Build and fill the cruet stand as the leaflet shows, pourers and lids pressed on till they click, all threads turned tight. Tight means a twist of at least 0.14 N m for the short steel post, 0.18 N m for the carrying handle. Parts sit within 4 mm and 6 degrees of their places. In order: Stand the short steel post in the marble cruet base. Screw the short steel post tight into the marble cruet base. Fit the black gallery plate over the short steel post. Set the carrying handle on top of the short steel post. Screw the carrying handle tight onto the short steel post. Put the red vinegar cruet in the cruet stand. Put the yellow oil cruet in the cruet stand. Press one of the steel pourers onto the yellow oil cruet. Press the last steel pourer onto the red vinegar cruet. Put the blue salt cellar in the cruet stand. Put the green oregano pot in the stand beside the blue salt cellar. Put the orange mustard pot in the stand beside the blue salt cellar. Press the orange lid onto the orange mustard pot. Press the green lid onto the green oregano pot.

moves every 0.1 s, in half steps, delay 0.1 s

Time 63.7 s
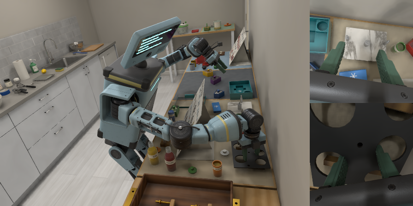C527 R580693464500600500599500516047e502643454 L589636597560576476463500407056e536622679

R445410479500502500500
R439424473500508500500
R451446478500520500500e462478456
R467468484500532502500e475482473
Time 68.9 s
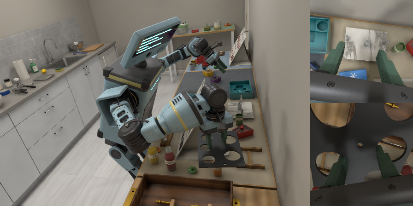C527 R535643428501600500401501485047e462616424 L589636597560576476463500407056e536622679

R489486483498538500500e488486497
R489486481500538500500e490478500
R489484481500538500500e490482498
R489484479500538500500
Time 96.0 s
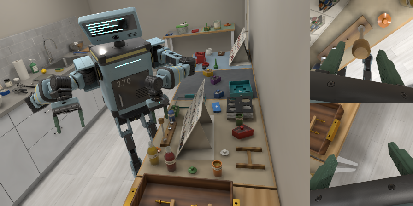C527 R389621462517576437403500474090e321612533 L482664521500600500407500464056e529616581

L500528502
L500520500
hold
hold
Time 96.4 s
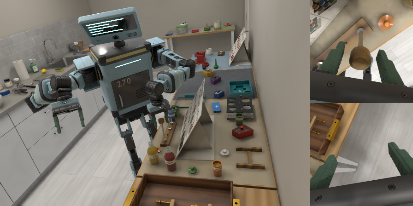C527 R389620462517576437403500474090e321612533 L482670521500600500407500463056e529619582

hold
L500500502500500500466
hold
hold
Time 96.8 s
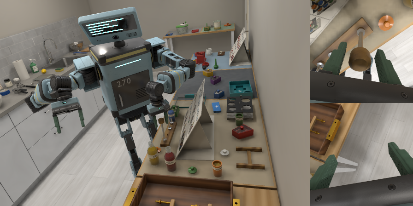C527 R389620462517576437403500474090e321612533 L482670521500600500407500464036e529619582

hold
hold
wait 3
L500474498
L502444498
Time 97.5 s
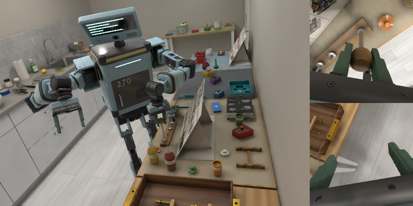C527 R389621462517576437403500474090e321612533 L482669521500600500407500464031e529618582

L504416498
L508406500
L516398501
L524398503e508428506
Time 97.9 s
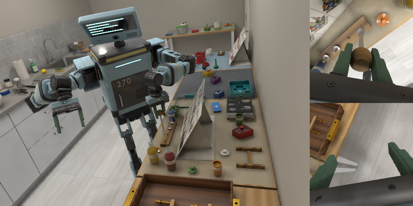C527 R389620462517576437403500474090e321612534 L483651521500600500407500464031e530608581

L532400504e511414513
L540402504e513412519
L550410508502500500500e515420525
L558412511e516422531
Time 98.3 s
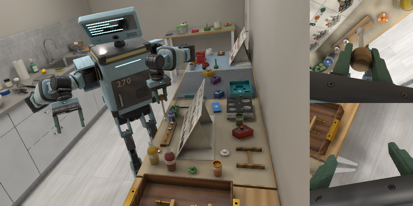C527 R389621462517576437403500474090e321612533 L491630522500600500407500464031e533590585

L565418515e520432537
L571426520e522442539
L579434524e526450543
L585444526e528458545
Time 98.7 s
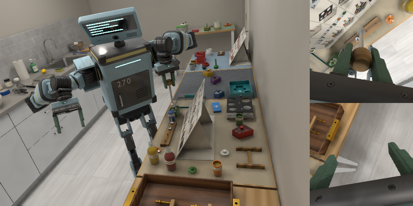C527 R389620462517576437403500474090e321612533 L505613526500600500407500464031e538577594

L589454528e530464550
L593460533502498500500e528468549
L594472537e530476550
L594478539e534488550
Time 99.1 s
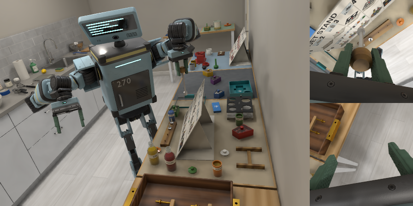C527 R389620462517576437403500474090e321612534 L524604533499600501407500463031e544570605

L594488541e538500550
L596496543e533494552
L594500547e531496552
L592506549e534508550
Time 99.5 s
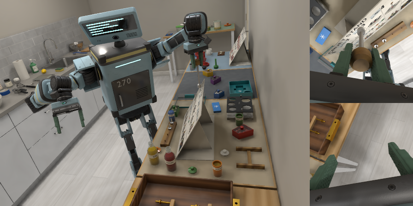C527 R389621462517576437403500474090e321613533 L545602542499600501407500463031e552570615

L592514549e534516548
L592526549
L588528548
L584534548
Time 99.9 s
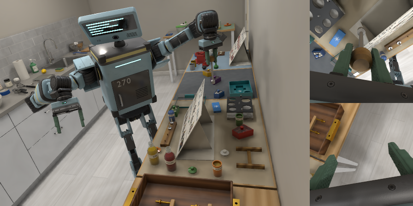C527 R389621462517576437403500474090e321612534 L565606552500600501407500463031e559574626

L582538548
L580544550
L578552550
L574558548
